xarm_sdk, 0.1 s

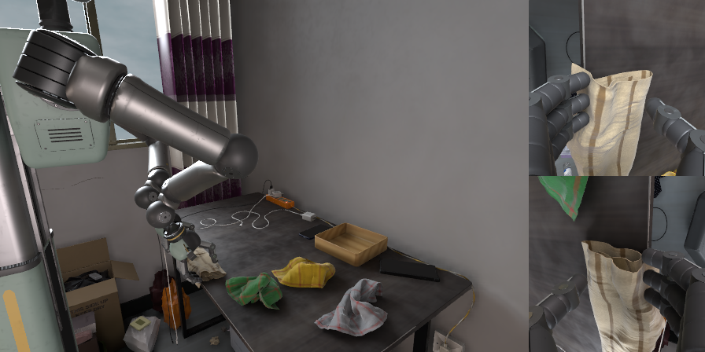R 330 -46 767, 46 6 -88, -88 -9 -47, 55, tips 0 -40 145, 23 33 147, 0 33 147, -23 35 147. L 311 147 767, 46 4 -89, 88 10 46, 55, tips 0 38 145, 23 -35 147, 0 -35 147, -23 -36 147. Base. Camera 146 -873 1255, 43 87 -23, 89 -45 -4
right.set_servo_cartesian([329.6, -46.5, 766.9, -152.2, 0.3, -83.7])
right.set_gripper_position(373)
right.move_thumb(0.0, -39.6, 145.0)
right.move_index(23.0, 32.9, 146.6)
right.move_middle(0.0, 33.5, 146.8)
right.move_ring(-23.0, 35.3, 146.9)
left.set_servo_cartesian([311.3, 146.8, 766.7, 152.3, 0.4, 96.2])
left.set_gripper_position(370)
left.move_thumb(0.0, 37.9, 144.8)
left.move_index(23.0, -34.6, 146.8)
left.move_middle(0.0, -34.7, 146.9)
left.move_ring(-23.0, -35.8, 146.7)
base.move(0.0, 0.0, 0.0)

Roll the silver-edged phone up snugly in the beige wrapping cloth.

right.set_servo_cartesian([328.3, -47.4, 768.7, -152.1, 0.3, -83.8])
right.set_gripper_position(313)
right.move_thumb(0.0, -34.6, 145.0)
right.move_index(23.0, 27.9, 146.6)
right.move_middle(0.0, 28.5, 146.8)
right.move_ring(-23.0, 30.3, 146.9)
left.set_servo_cartesian([309.6, 147.1, 768.3, 152.3, 0.4, 96.2])
left.set_gripper_position(310)
left.move_thumb(0.0, 32.9, 144.8)
left.move_index(23.0, -29.6, 146.8)
left.move_middle(0.0, -29.7, 146.9)
left.move_ring(-23.0, -30.9, 146.7)
base.move(-0.2, 0.0, 0.0)
